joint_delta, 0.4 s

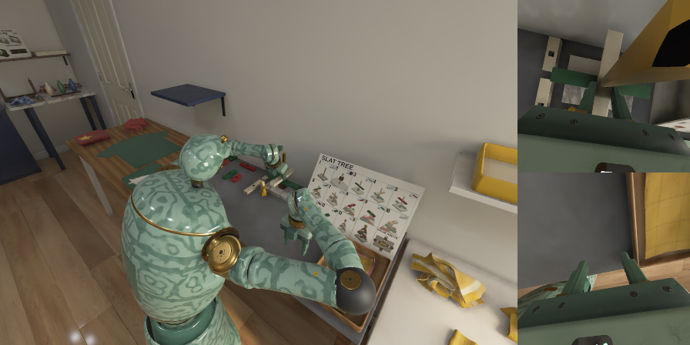R joints 140 65 -105 139 -107 108 -155, 393 -247 102, 0 0 -100, 21 -98 0, 59. L joints 110 27 -81 99 101 -117 119, 646 117 104, 48 10 -87, 20 -98 0, 27. Torso joints 139. Base. Camera -44 -625 789, 50 67 -55, 80 -60 -1

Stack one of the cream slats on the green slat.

L489503497504486508499495
